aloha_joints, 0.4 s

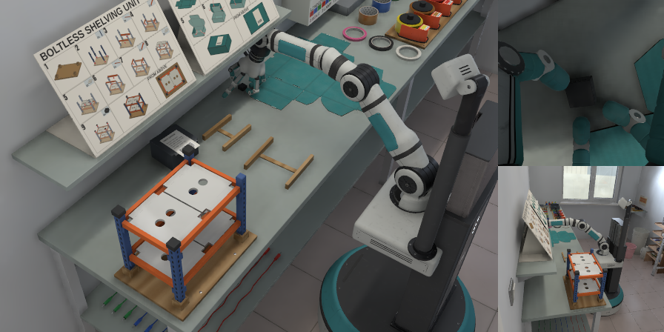R joints 8 43 54 8 66 156, 809 -72 15, 32 8 -94, -92 -23 -33, 43, tips 0 -30 133, 111 -36 131, 17 24 133, -17 24 133, -113 -37 129. Torso joints 411. Base. Camera -281 1459 1417, 41 -59 -70, -82 -58 1
[0.138, 0.742, 0.941, 0.136, 1.148, 2.722, 0.28, 0.000, -0.030, 0.133, 0.111, -0.036, 0.131, 0.017, 0.024, 0.133, -0.017, 0.024, 0.133, -0.113, -0.037, 0.129, 0.411, 0.000, 0.000, 0.000]

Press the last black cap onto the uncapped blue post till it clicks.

[0.123, 0.853, 0.753, 0.089, 1.305, 2.760, 0.28, 0.000, -0.030, 0.133, 0.113, -0.037, 0.129, 0.017, 0.024, 0.133, -0.017, 0.024, 0.133, -0.113, -0.037, 0.129, 0.411, 0.000, 0.000, 0.000]
